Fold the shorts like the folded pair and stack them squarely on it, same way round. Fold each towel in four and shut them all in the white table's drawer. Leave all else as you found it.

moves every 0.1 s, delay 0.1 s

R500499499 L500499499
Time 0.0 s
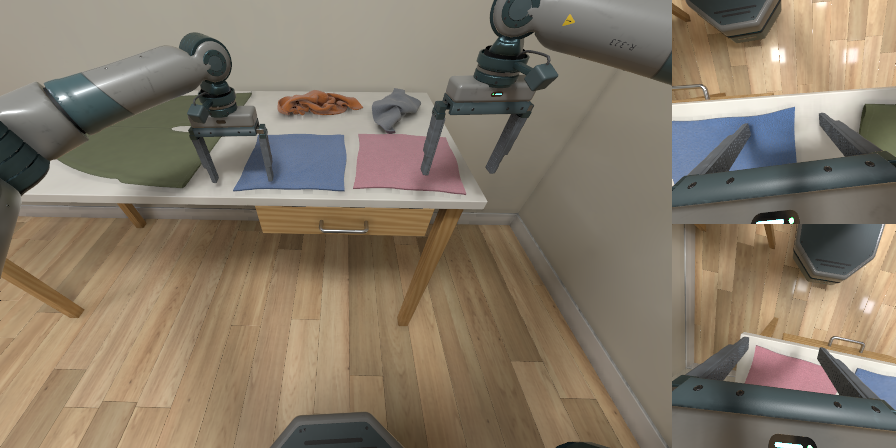C548 R567587363500600500400500495128e633532312 L444608384500600500400500495128e389551321 E497546

E510498
E534492
E568484
E602476
E625471
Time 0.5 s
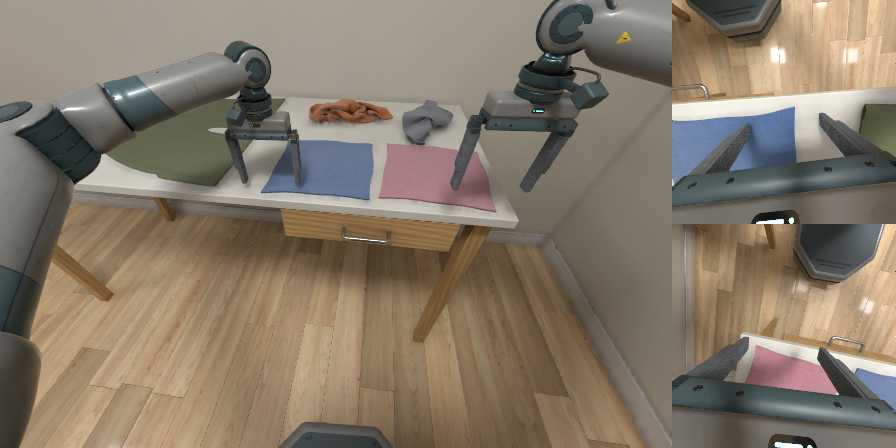C545 R594588347500600500401500516128e648533282 L479609393500600500401500516128e411552343 E510543

E633469
E623471
E596477
E559486
hold
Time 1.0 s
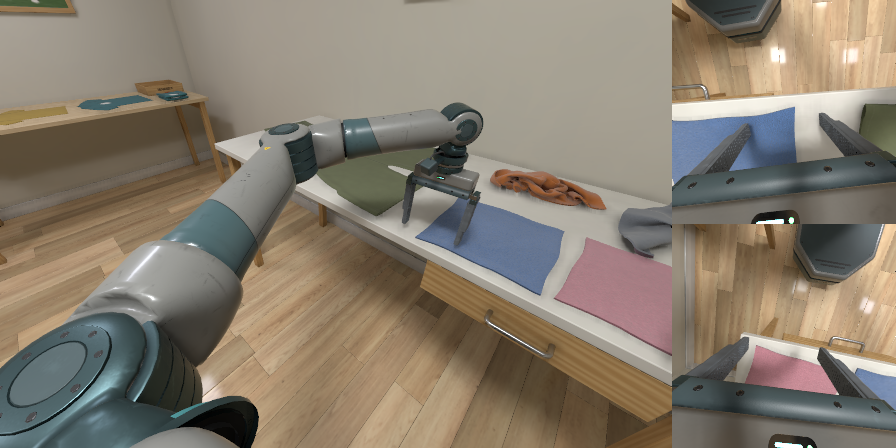C537 R645591277500600500427500568128e654536194 L574612379500600500426500568128e489555374 E543535

hold
hold
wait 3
E503499
E521491
E551479
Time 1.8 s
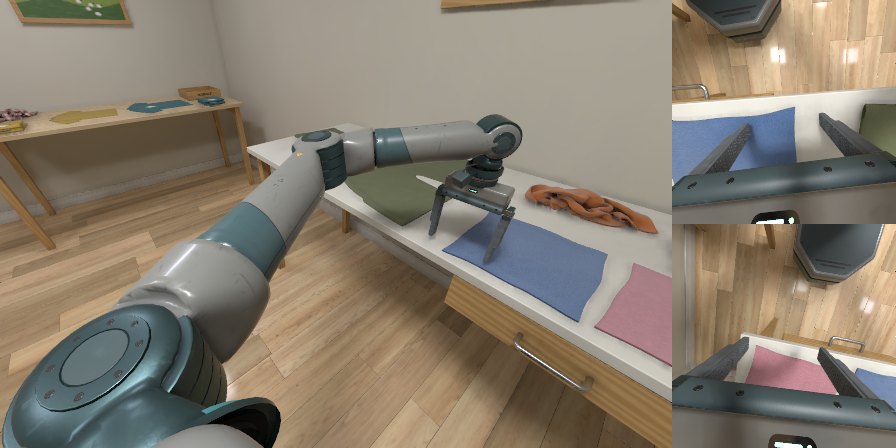C536 R647591271500600500430500571128e653537187 L580613376500600500429500571128e496556375 E545535

E585465
E612454
E622449
E614452
E587464
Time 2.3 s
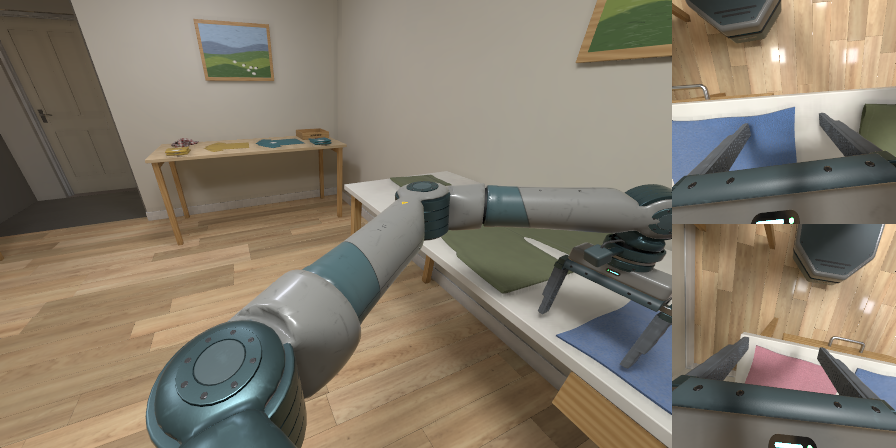C525 R651596202500600500469500595128e618541124 L639617326500600500469500595128e563560363 E572524

hold
hold
hold
hold
hold
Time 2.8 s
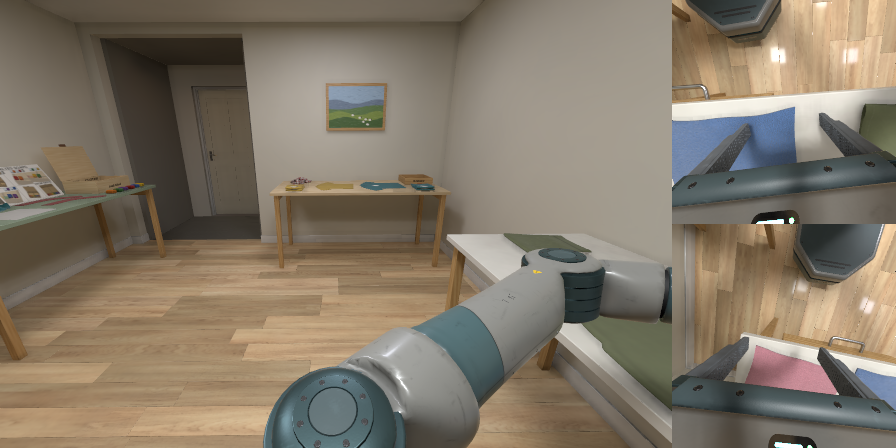C519 R641598168500600500493500600128e591543100 L659619291500600500493500600128e594562345 E586518

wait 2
L494483504
L489467509
L482456515
L477456521
L471465527
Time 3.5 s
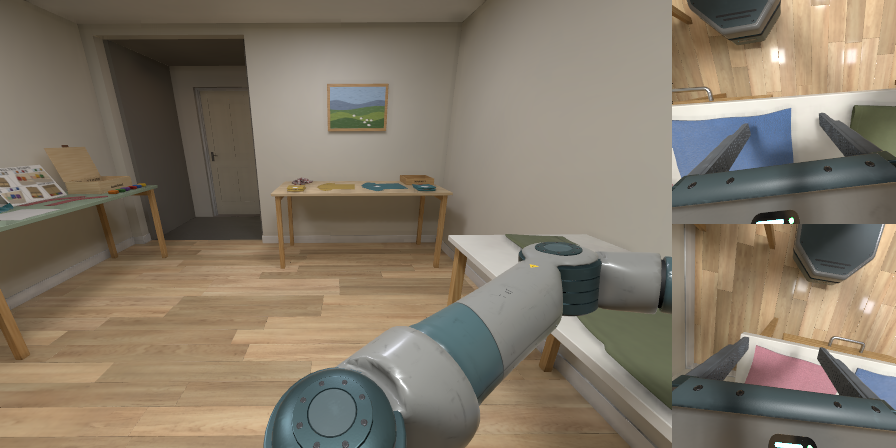C519 R641598168500600500493500600128e590543100 L655610294500600500493500600128e590557349 E586518

L468473532e475488530
L465481536e469484534
L464485538e465483535
L463488539
L463491540
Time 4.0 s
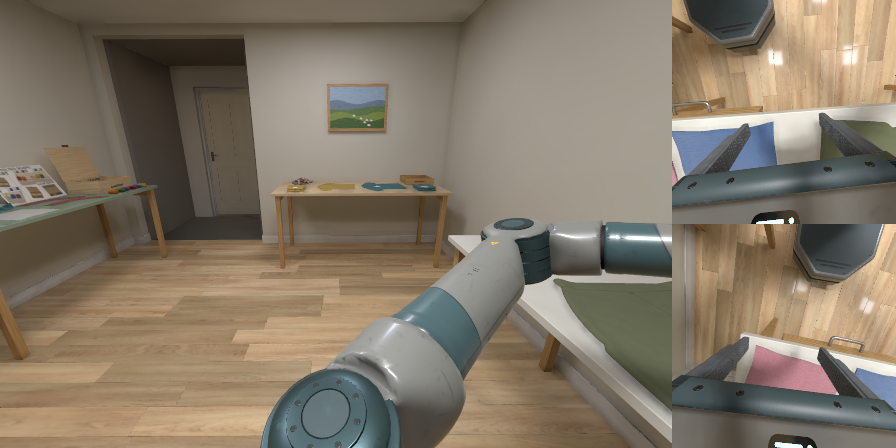C519 R641598168500600500493500600128e591544100 L642600307501600500493500600128e578551363 E586518

L463492541
L464494541
L464495541
L464496541
L464497541
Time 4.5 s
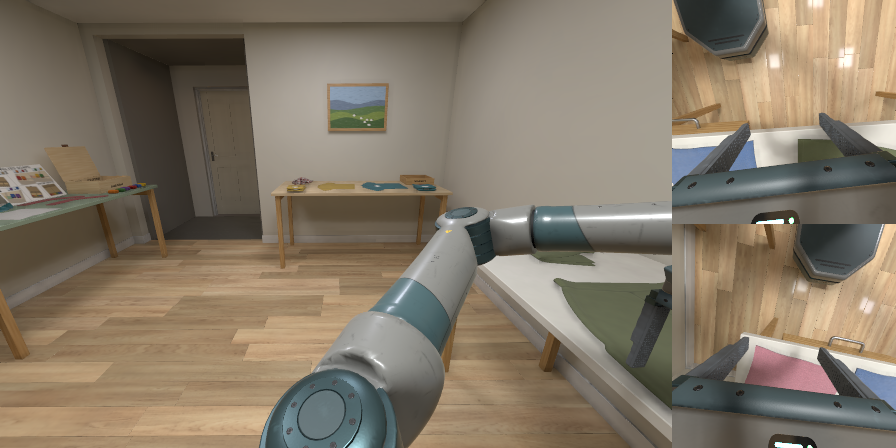C519 R641598168500600500493500600128e591543100 L628598324500600500493500600128e562553376 E586518

L466498539
L475498528
hold
L495499504
hold
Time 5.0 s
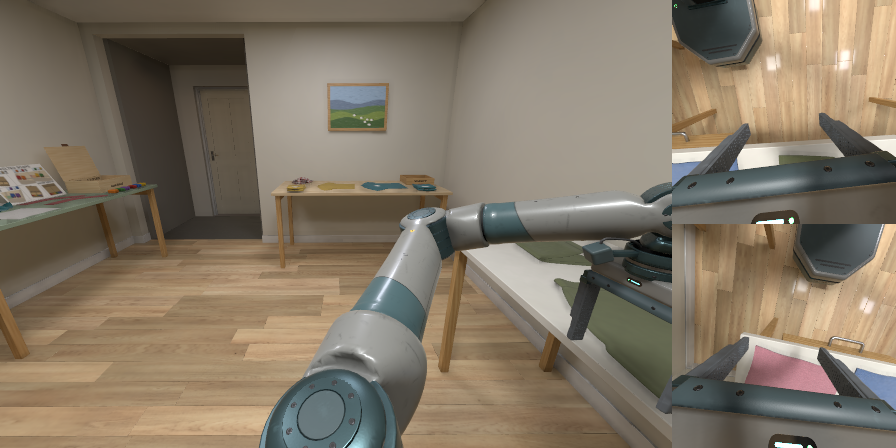C519 R641598168500600500493500600128e591543100 L618597336500600500493500600128e551555383 E586518

hold
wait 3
L498498499
hold
hold
hold
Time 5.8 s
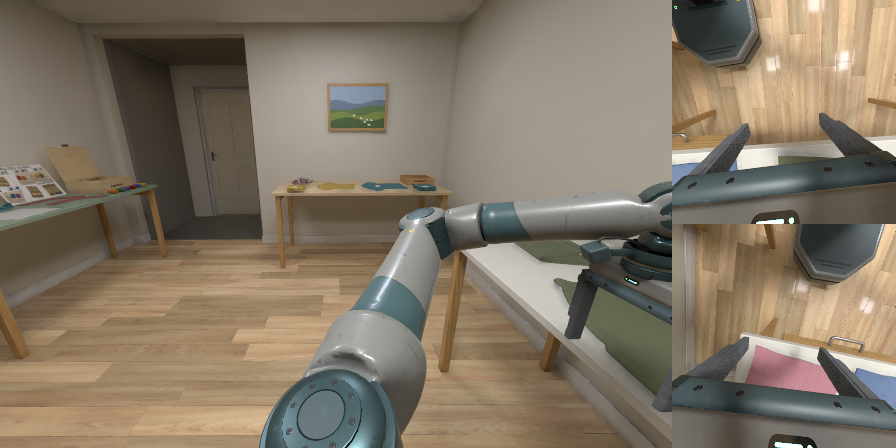C519 R641598168500600500493500600128e591543100 L617597336500600500493500600128e551555383 E586518

hold
R499498500 L499497499e501495499
R499495500 L499494499e501492499
R499490500e501491501 L499489499e501488499
R499484500e501485501 L499484500e501484499
R499478500e501480501 L499478500e502479499
